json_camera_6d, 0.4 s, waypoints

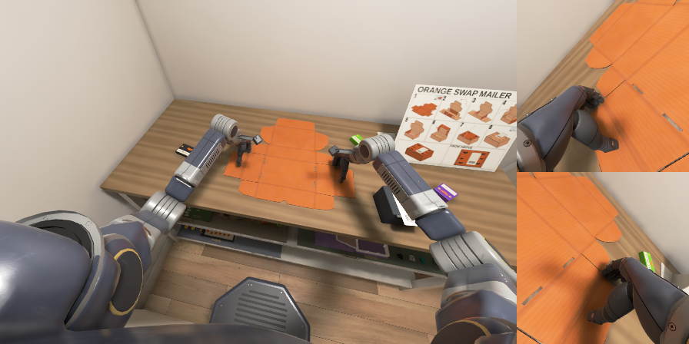R 323 -3 746, 0 71 71, 6 -71 71, 81, tips 15 0 124, 20 95 125, 4 96 125, -13 95 122, -28 95 107. L -63 -66 794, -4 70 71, -32 67 -67, 81, tips 15 1 125, 20 -95 125, 4 -96 125, -12 -95 121, -28 -96 107. Base. Head 12 53. Camera 614, 0 -60 -80
{"right": {"position": [0.323, -0.003, 0.746], "rotation": [-0.998, -0.047, 0.045, 0.065, -0.705, 0.706], "gripper": 0.081, "thumb": [0.015, 0.000, 0.124], "index": [0.020, 0.095, 0.125], "middle": [0.004, 0.096, 0.125], "ring": [-0.013, 0.095, 0.122], "little": [-0.028, 0.095, 0.107]}, "left": {"position": [-0.063, -0.066, 0.794], "rotation": [0.945, 0.260, -0.197, -0.323, 0.666, -0.672], "gripper": 0.081, "thumb": [0.015, 0.001, 0.125], "index": [0.020, -0.095, 0.125], "middle": [0.004, -0.096, 0.125], "ring": [-0.012, -0.095, 0.121], "little": [-0.028, -0.096, 0.107]}, "base": [0.000, 0.000, 0.000], "head": [0.202, 0.921]}

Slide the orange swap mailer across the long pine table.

{"right": {"position": [0.280, 0.038, 0.721], "rotation": [-0.998, -0.044, 0.034, 0.055, -0.687, 0.725], "gripper": 0.079, "thumb": [0.015, 0.000, 0.124], "index": [0.022, 0.094, 0.125], "middle": [0.005, 0.093, 0.126], "ring": [-0.013, 0.095, 0.122], "little": [-0.028, 0.097, 0.106]}, "left": {"position": [-0.105, -0.025, 0.769], "rotation": [0.945, 0.260, -0.199, -0.324, 0.649, -0.689], "gripper": 0.079, "thumb": [0.015, 0.000, 0.124], "index": [0.022, -0.094, 0.125], "middle": [0.004, -0.092, 0.126], "ring": [-0.012, -0.095, 0.121], "little": [-0.027, -0.096, 0.106]}, "base": [0.000, 0.000, 0.000], "head": [0.203, 0.921]}
